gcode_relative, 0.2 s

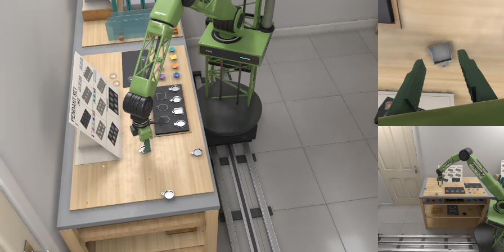R 941 -103 45, 0 0 -100, 71 71 0, 52. Base. Camera 1859 461 1359, -61 -24 -75, -34 94 -3

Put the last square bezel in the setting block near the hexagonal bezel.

G91 G1 X-0.2 Y-1.1 Z-13.4 A-0.1 B0.1 C0.3 S52.2
